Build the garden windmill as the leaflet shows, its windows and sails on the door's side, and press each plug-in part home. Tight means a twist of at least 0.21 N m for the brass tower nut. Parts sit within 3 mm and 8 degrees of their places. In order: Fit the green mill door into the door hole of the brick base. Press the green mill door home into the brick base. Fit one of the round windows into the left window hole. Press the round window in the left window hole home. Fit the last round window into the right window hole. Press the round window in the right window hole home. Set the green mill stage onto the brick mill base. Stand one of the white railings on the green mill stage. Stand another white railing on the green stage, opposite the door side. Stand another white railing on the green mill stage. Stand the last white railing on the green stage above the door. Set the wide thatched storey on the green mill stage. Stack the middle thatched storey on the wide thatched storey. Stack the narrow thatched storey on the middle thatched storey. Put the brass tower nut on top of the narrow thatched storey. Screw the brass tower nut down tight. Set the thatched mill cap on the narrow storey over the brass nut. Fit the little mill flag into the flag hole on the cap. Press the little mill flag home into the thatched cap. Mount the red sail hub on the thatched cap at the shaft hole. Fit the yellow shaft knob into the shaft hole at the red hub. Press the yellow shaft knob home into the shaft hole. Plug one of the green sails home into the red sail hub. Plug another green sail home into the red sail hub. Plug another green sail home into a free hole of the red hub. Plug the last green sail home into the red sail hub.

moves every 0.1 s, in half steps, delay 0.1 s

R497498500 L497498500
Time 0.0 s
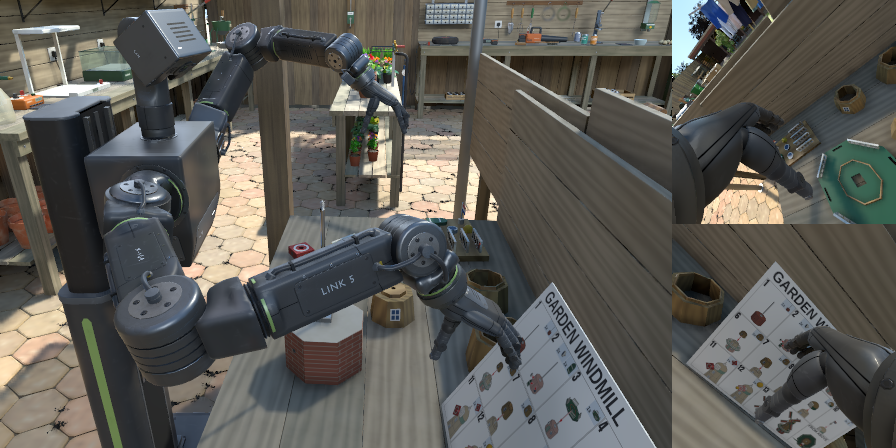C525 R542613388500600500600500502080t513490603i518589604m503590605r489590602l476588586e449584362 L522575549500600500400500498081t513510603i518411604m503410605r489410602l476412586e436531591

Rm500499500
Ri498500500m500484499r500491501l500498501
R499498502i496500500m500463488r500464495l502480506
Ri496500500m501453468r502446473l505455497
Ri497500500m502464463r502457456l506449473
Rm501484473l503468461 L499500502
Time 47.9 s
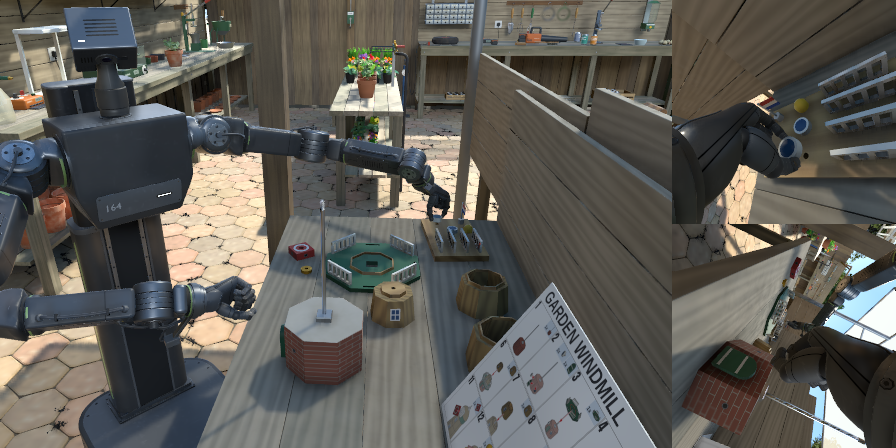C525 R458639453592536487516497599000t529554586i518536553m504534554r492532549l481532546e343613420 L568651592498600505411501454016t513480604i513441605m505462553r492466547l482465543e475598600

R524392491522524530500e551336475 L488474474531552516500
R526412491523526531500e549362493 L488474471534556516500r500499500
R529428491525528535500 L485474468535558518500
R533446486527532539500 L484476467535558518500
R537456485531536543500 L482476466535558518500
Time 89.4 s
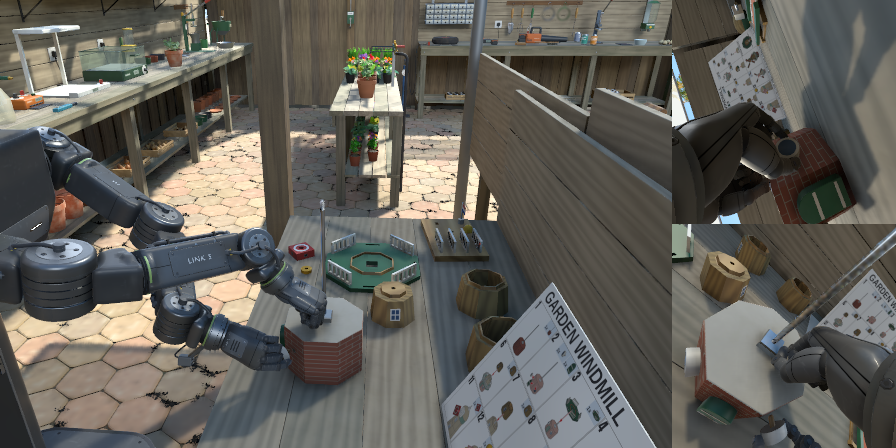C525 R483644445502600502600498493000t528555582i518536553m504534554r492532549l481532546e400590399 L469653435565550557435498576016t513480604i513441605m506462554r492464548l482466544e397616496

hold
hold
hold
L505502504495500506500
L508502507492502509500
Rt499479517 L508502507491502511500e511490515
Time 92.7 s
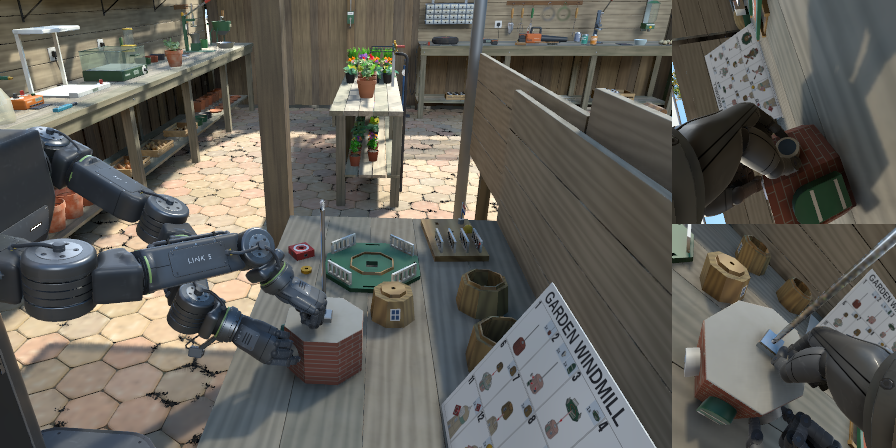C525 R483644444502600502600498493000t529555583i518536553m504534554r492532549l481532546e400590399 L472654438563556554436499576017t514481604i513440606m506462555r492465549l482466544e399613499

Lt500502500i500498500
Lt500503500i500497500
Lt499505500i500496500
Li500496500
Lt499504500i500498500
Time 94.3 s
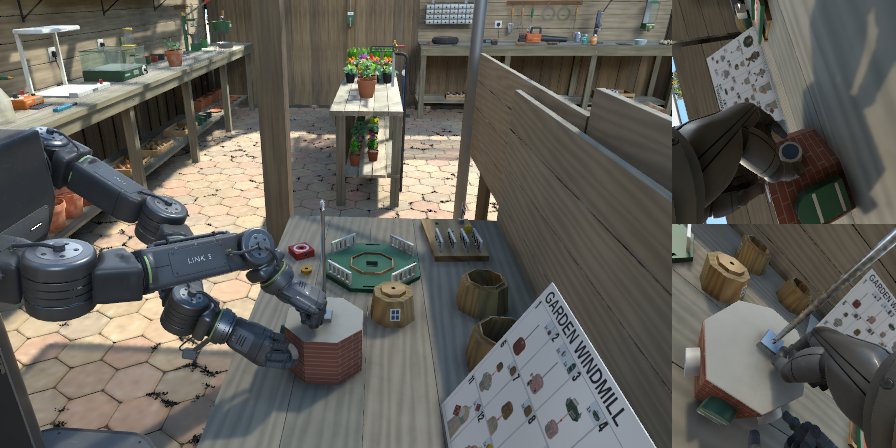C525 R483644444502600502600498493000t529555583i518536553m504534554r492532549l481532546e400590399 L470653436563556554436499576025t513487604i513435606m506463562r492465552l482466548e399613497

Lt499495501i500506500r500501503l501501502
Lt499489501i500512500
Lt499489500i500511500
Lt500495500
Lt500495500
Lt501496499i501506499
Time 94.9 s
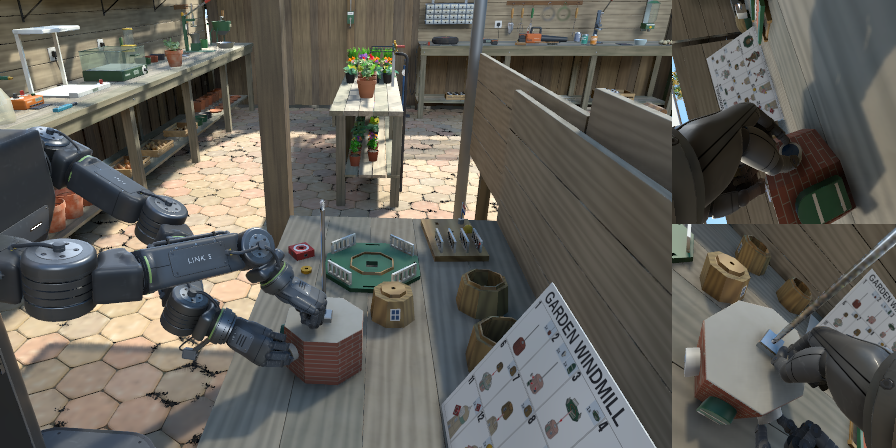C525 R483644444502600502600498493000t529555583i518536553m504534554r492532549l481532546e400590399 L470653436563556554436499576010t513477605i513446606m506463562r492466555l482468550e399613497

Lt501492498i502510497m500500497r500500497l500500498
Lt500496498i501507498
L505502504t500497499i500505498
L508502507t500497499m500500497r500500498l500500498
L509502508t501496499i501506498
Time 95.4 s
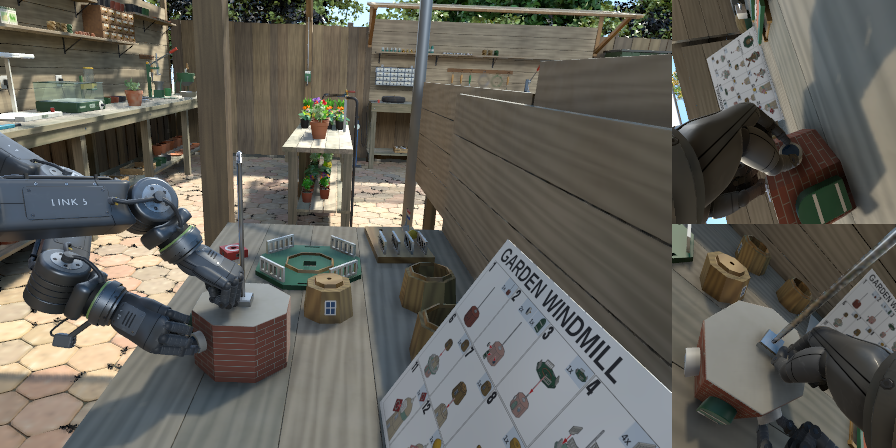C518 R464590415502600503600498500000t529555583i518536553m504534554r492532549l481532546e384536364 L452599405559556558431499572008t513476604i513447606m506463560r492466553l482467548e376559462

L511504511t500493498i501509497m500500497r500500498l501499498
L511504514t500491498i501510497m500500497r500500498l501499498
L513504516t500490497i502512496r500500498
L514504517t500488497i502513496m500500498r500500498l500500498
Lt500487496i502515495m500500498r500499498
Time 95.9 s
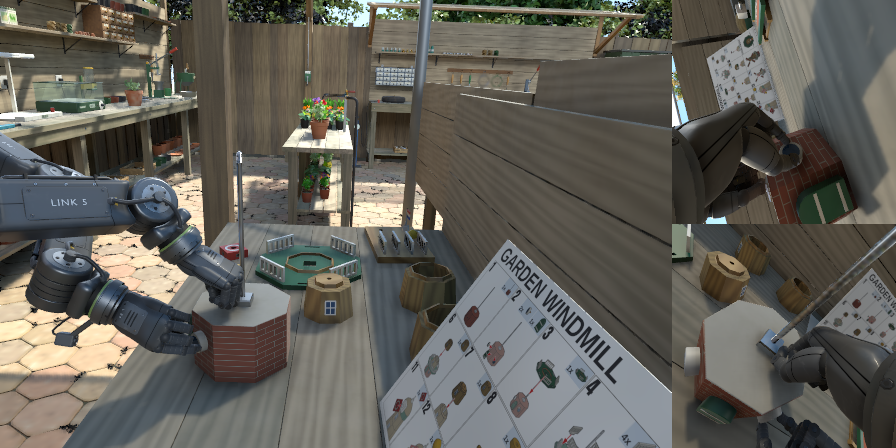C518 R464590415502600503600498500000t529555583i518536553m504534554r492532549l481532546e384536364 L452599406559556558431499572009t514476604i513447605m506463555r492466550l483467545e377559463

Lt500486496m500499498l500499499
Rt499478518 Li502515495l500499499
Lr499499499
hold
L510504513
L494506497t500490497i502510496m500500502r500500501l500500501
Rt498477517 L476506479t499498499i500502499m500502504r500502503l501502502
L460504460t499503500i500496500m499501506r500501504l500501504
L453502453t499506501i499494501m499501507
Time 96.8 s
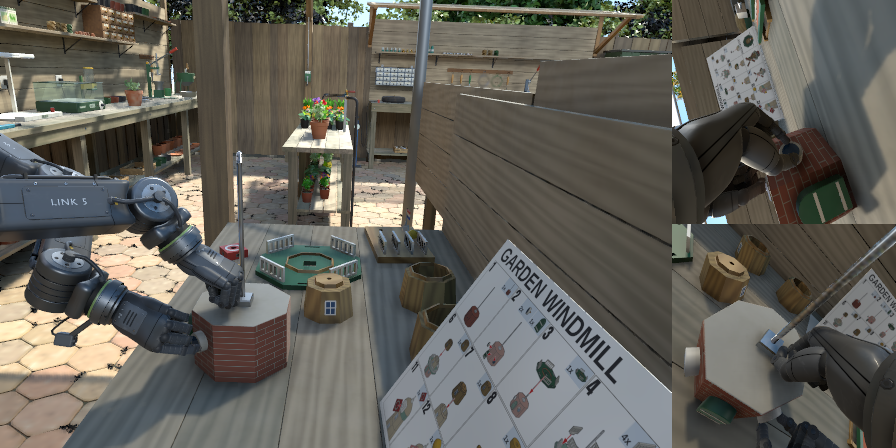C518 R464590415502600503600498500000t529555583i518536553m504534554r492532549l481532546e384536364 L451599405559556558431499572006t513474604i513448605m506462555r491465549l482466544e376559462

L469502466r500500502l500500503
Rt500478516 L484502482r500500502
Lm500500502
Lr500500502l500500502
Rt500479516
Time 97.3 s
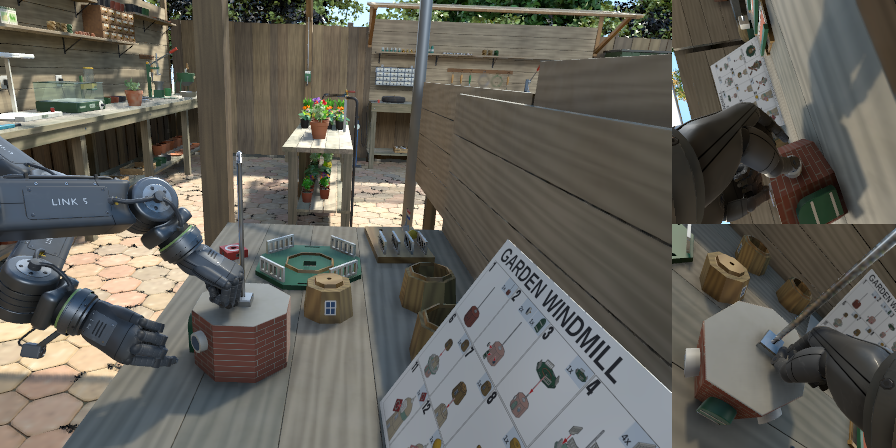C518 R464590415502600503600498500000t528555583i518536553m504534554r492532549l481532546e384536364 L445599398559556558431499572014t512479605i512442606m505464562r491466553l482467548e375560458

Lr500500502
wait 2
Lt500503501i500496501m500500504
Lt500512501i501486501m499497517
Lt500523500i504477500m499480535
Lt500526498i506478498m499453537
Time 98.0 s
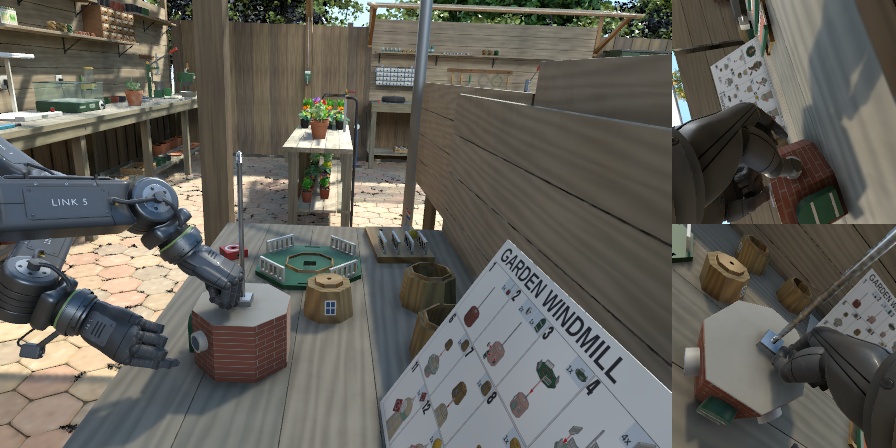C518 R464590415502600503600498500000t529555583i518536553m504534554r492532549l481532546e384536364 L445599398559556558431499572026t512487606i513432607m504463574r492466555l482467550e375560458

Lt500520497i505483497m501455524
Li504491498m501466507
Lm501485500
hold
hold
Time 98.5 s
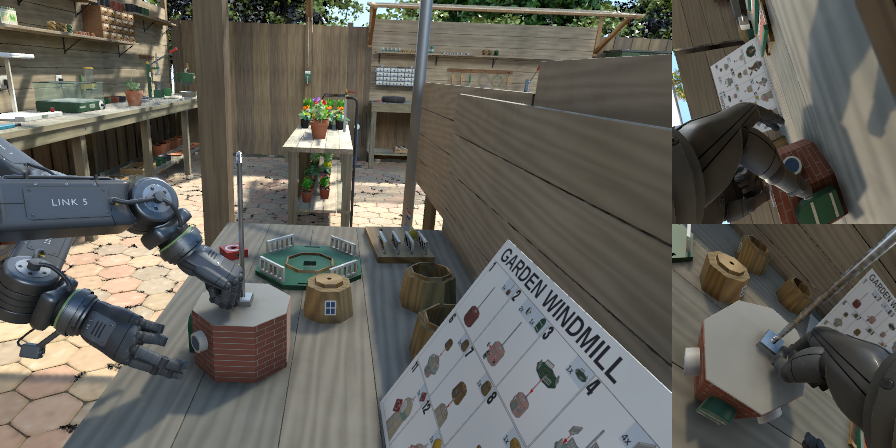C518 R464590415502600503600498500000t529555583i518536553m504534554r492532549l481532546e384536364 L445599398559556558431499572081t512510603i520411604m505412605r492466555l482467550e375560458

R497506503t500480516 Lm500499500
R497480503
R497458503
R492444503
R490450501t500486508
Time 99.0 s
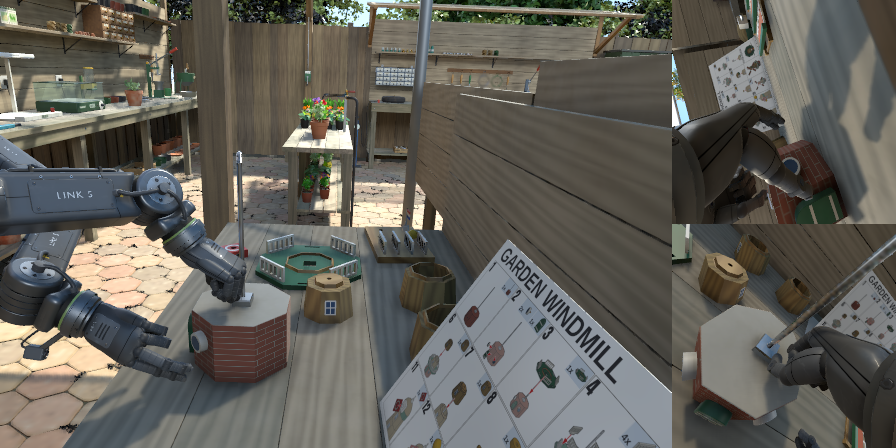C518 R464587415500600501600500500000t529542595i518536553m504534554r492532549l481532546e384534364 L446600398559557558431498572081t512511603i520411604m505411605r492466555l482467550e375560458

Rt500507497
Rt500514492
Rt500515490
Rt500511492
Rt500507494
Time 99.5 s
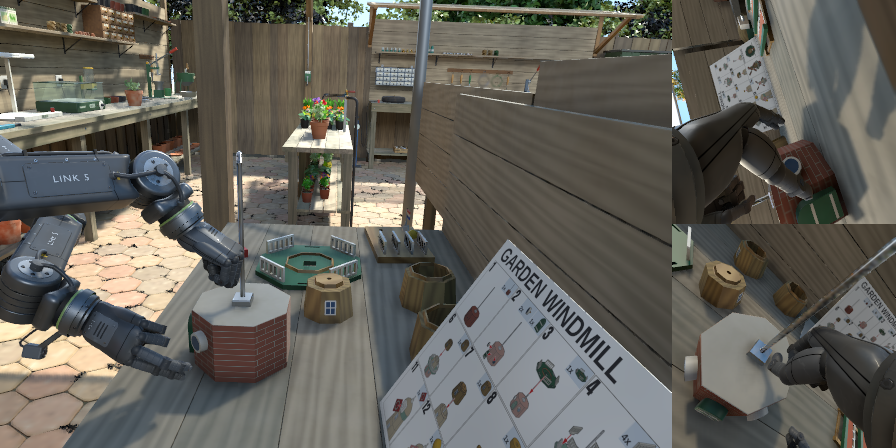C518 R464582415500600500600500500000t529549590i518536553m504534554r492532549l481532546e384531363 L445600398559556558431498572081t512511603i520411604m505411605r492466555l482467550e375560458

hold
hold
R497500503
hold
hold
hold
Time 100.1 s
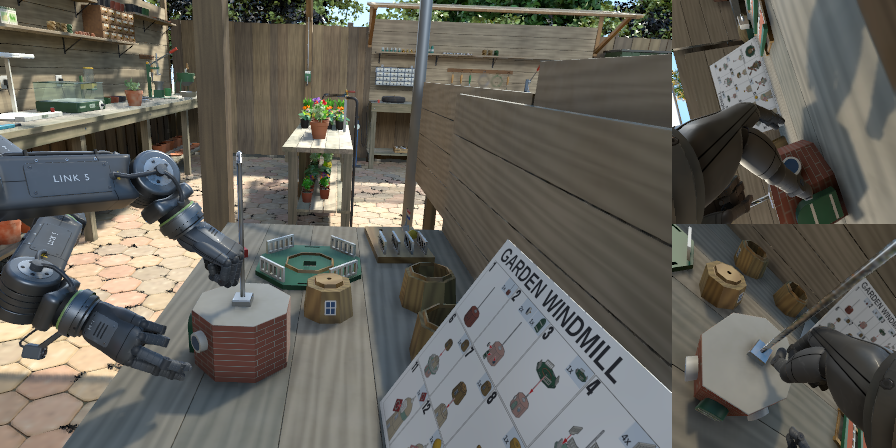C518 R463582415500600500600500500000t529554586i518536553m504534554r492532549l481532546e384531363 L445600398559556558431499572081t512511603i520411604m505411605r492466555l482467550e375560458

hold
Ri500499501
Rt499495505i499495512m500499504
Rt497478515i500502536m500500520r500500501l500500501
Rt494455519i502529550m500525546r500501503l501500501
Rt488447512i504556538m501545545r500501504l501501503
Rt488457503i504549516m501554529r500501504l501501503
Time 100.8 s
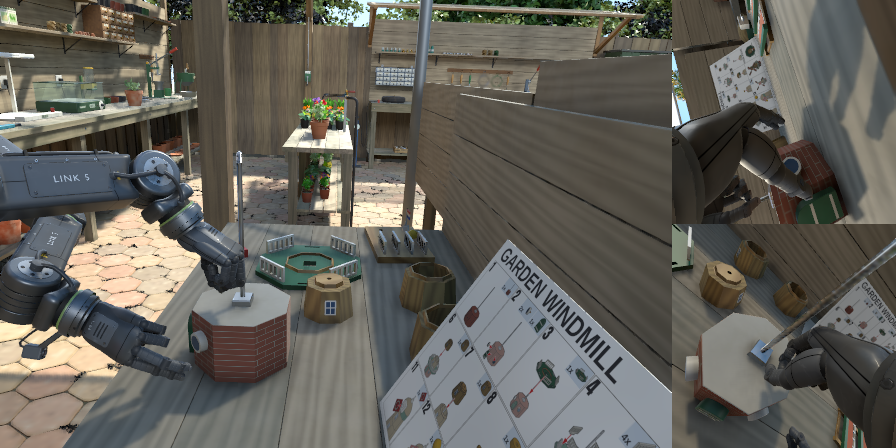C518 R463582415500600500600500500007t525524604i519547600m504541589r492532551l482532546e384531363 L445600398559556558431499572081t512511603i520411604m505411605r492466555l482467550e375560458

Rt489475498i500527500m501534507l500500502
Rt494489497i499510497m500518500l500500501
Rr500501501l500500501
Ri500503499
Rr500501501
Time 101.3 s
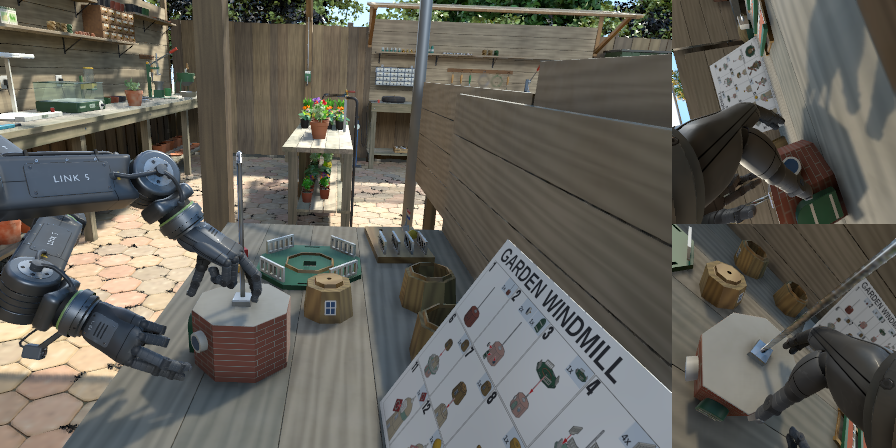C518 R463582415500600500600500500080t513490603i520588604m505589605r492533555l482532549e384531363 L445600398559556558431499572081t512511603i520411604m505411605r492466555l482467550e375560458

Rt501499500
hold
hold
Rt499500500 L490492518497498497500
L479484541493498496500e511504557
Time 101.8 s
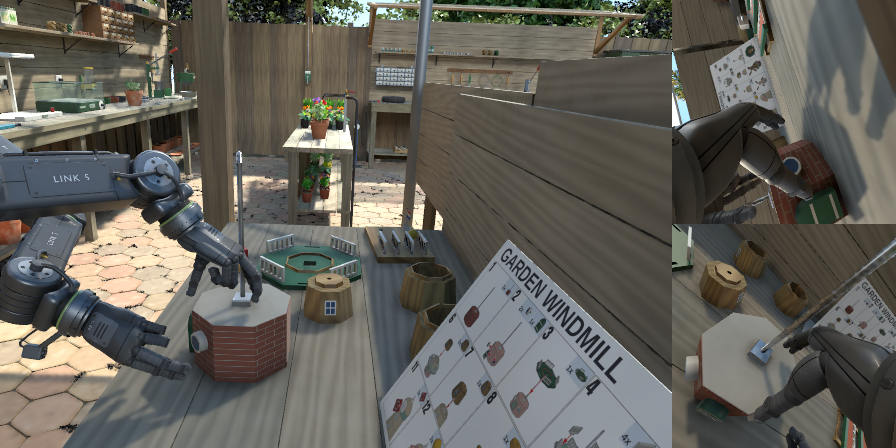C518 R463582415500600500600500500080t514489603i520589604m505590605r492534555l482532550e384531363 L445600398559556558431499572081t512511603i520411604m505411605r492466555l482467550e375560458

L469476562486496494500e513508586
L463472574484496493500e510508598
L458470574483496494500e482548592
L456466583482494493500e438598585
L450462600479492490500e407624582
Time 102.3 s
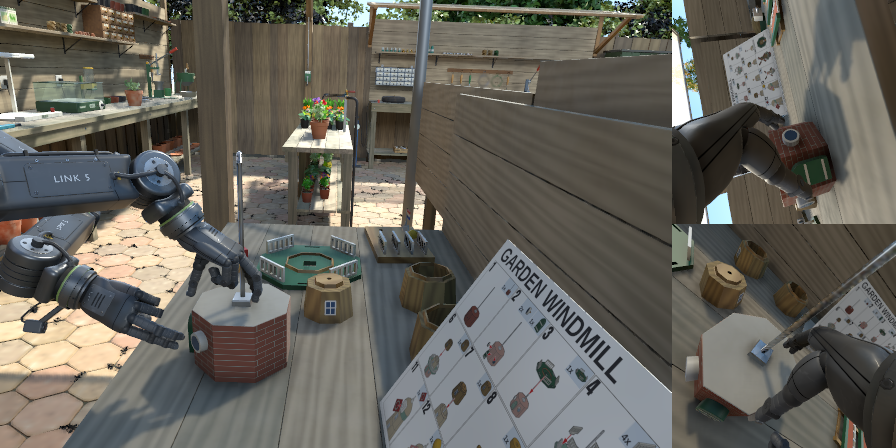C518 R463582415500600500600500500080t512489603i520589604m505590605r492534555l482532550e384531363 L439595410560560553430508570081t512511603i520411604m505411605r492466555l482467550e376563474

L449456619477488489500e394616583
L446454627477488486500e392596579
L449454627476488487500e390580571
L452456627475490486500e385570561
L459458629475490486500e387556556
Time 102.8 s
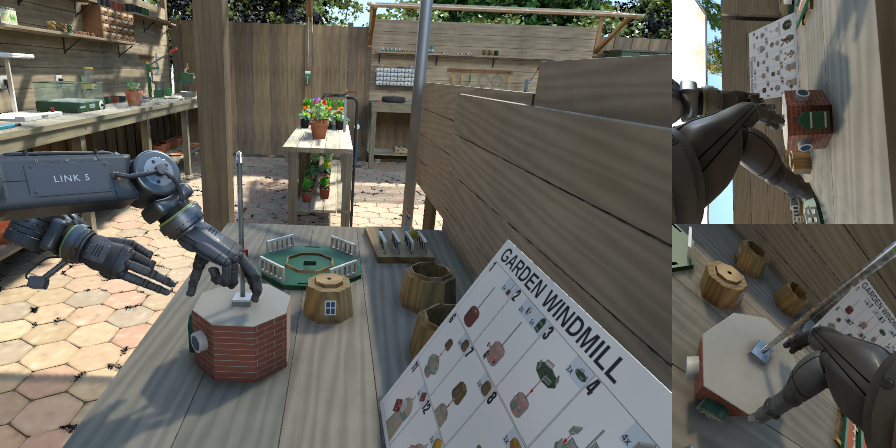C518 R463582415500600500600500500080t512489603i520589604m505590605r492534555l482532550e384531363 L428586433561565545427525563081t512511603i520411604m505411605r492466555l482467550e356585491

L465462631475488486500e400534569
L473466634475488486500e415510585
L480468636475488486500
L487470637473488484500
L494474636472490486500
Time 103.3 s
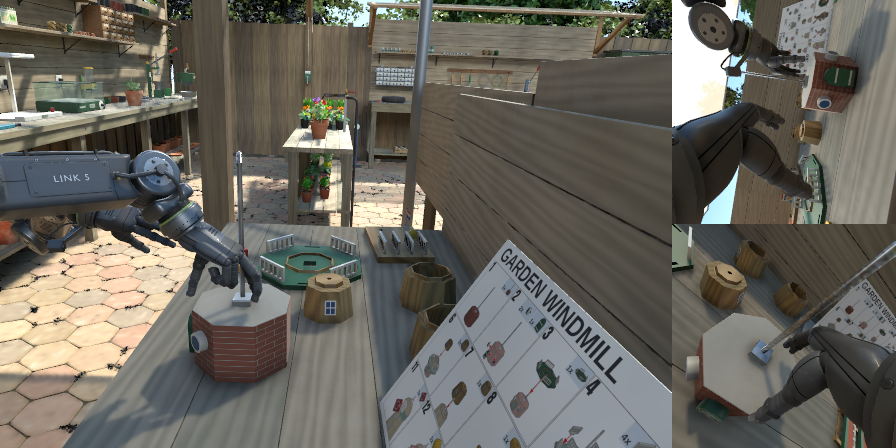C518 R463582415500600500600500500080t512489603i520589604m505590605r492534555l482532550e384531363 L422579461565567537426544551081t512511603i520411604m505411605r492466555l482467550e335591507

L501476634472490486500
L510480634472490486500
L514480633472490486500
R499498499 L515482634472490486500
L514484622473490487500
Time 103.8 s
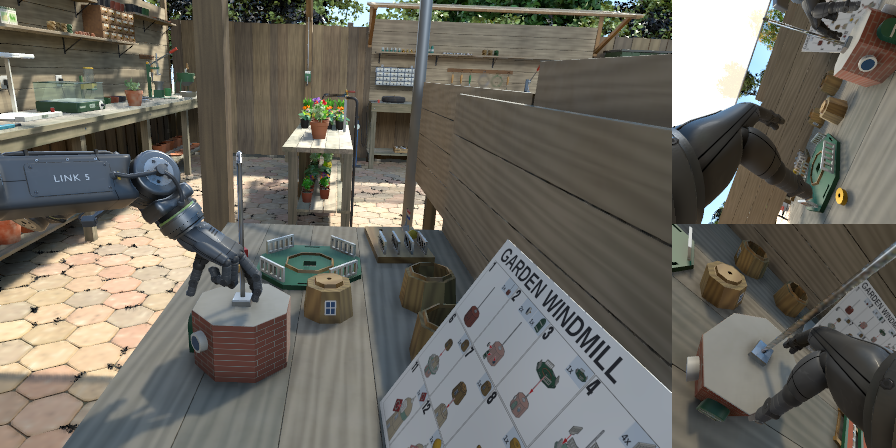C518 R463582415500600500600500500080t512489603i520589604m505590605r492534555l482532550e384532363 L424575489569567527428560535081t512511603i520411604m505411605r492466555l482467550e321584526

L511486605477490489500
L507490572484492493500
L504494538493496496500
Le499494507
L499498501
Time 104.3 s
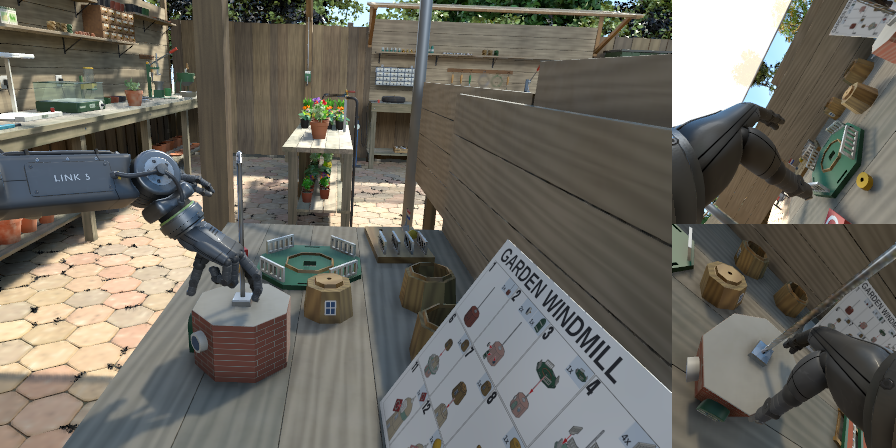C518 R463582416500600500600500500080t512489603i520589604m505590605r492534555l482532550e384531363 L427573506572566521430568523081t512511603i520411604m505411605r492466555l482467550e313580532

hold
hold
hold
R484494473497498492500
R469492446494498483500
R451488414490496473500e472486378
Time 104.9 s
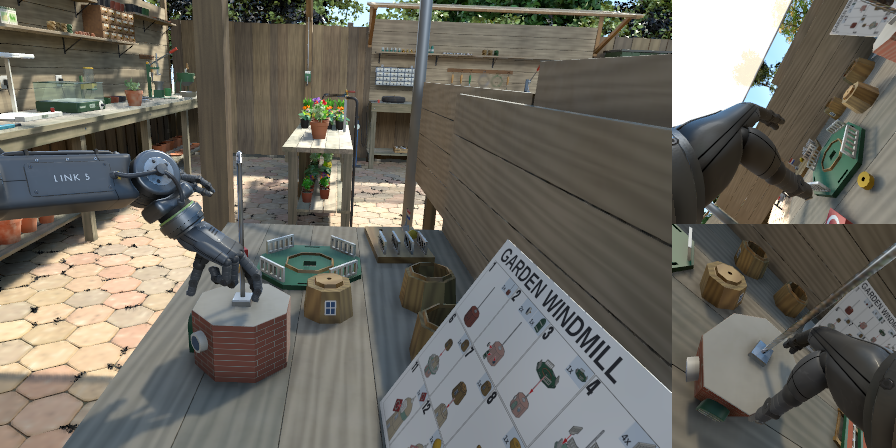C518 R463581415501600500600499500080t512489603i520589604m505590605r492534555l482532550e384531362 L427573506572566521430568523081t512511603i520411604m505411605r492466555l482467550e313579533

R438486395487496467500
R431486385487494465500
R428484383486494463500
R427486381486494463500
R427486381486494463500
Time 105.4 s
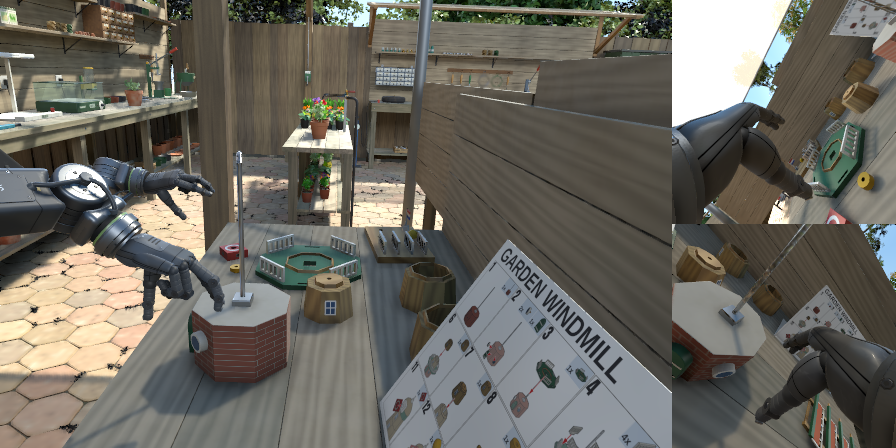C518 R452579394524597492597477505080t512489603i520589604m505590605r492534555l482532550e375530335 L427573506572566521430568523081t512511603i520411604m505411605r492466555l482467550e313579533

R429486381486494463500e405504388
R429486381486494463500e397502397
R429488381486496463500
R429488381486496463500
R431488380486496463500
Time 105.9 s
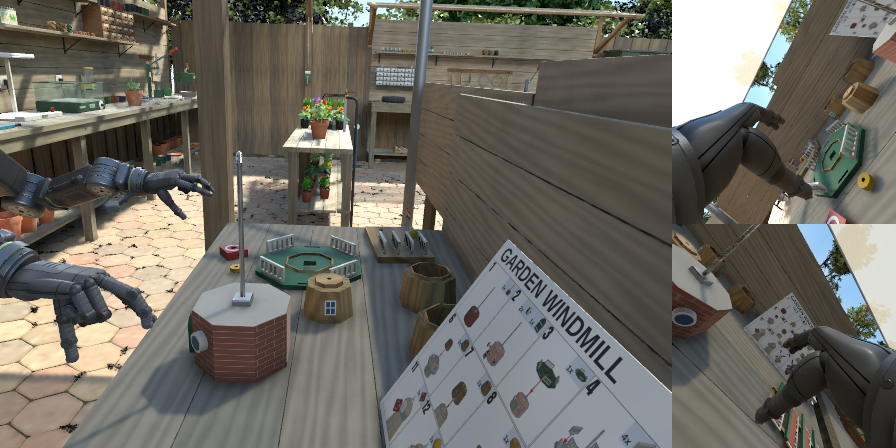C518 R439575369549586484587452512080t512489603i520589604m505590605r492534555l482532550e355531312 L427573506572566521430568523081t512511603i520411604m505411605r492466555l482467550e313579533

R434488383484494465500
R439490397486494469500
R451492417487496473500
R468496448
hold
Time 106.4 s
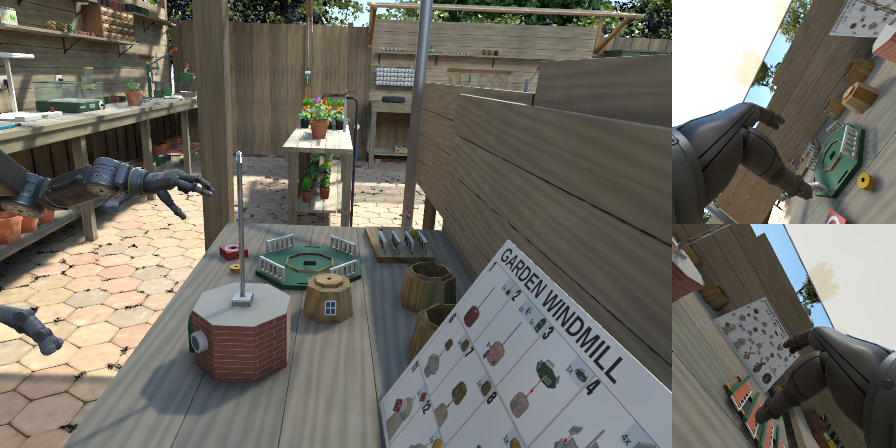C518 R426573346569569478573434521080t512489603i520589604m505590605r492534555l482532550e330533299 L426573506572566522430568523081t512511603i520411604m505411605r492466555l482467550e313579533

hold
R499498499
hold
hold
hold
hold
